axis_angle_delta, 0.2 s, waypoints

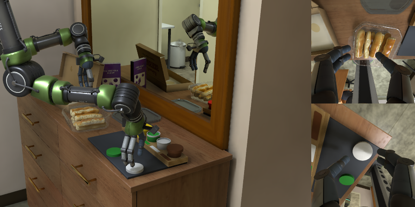R 387 -542 959, -3 -1 -100, -88 -46 3, 65, tips 0 -42 145, 12 41 146, -12 41 147. L 504 -33 1052, 0 -4 -100, -19 -98 4, 58, tips 0 38 146, 12 -37 146, -12 -37 147. Base. Camera -336 -1530 1588, 60 73 -34, 78 -63 2

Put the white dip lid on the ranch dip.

right position: 0.0 0.0 -2.6; rotation: -0.20 -0.98 -0.06 0.2; gripper: 6.6; thumb: 0.0 0.0 0.0; index: 0.0 0.0 0.0; middle: 0.0 0.0 0.0
left position: 0.0 0.0 0.0; gripper: 5.8; thumb: 0.0 0.1 0.0; middle: 0.0 -0.1 0.0
base: 0.0 0.0 0.0
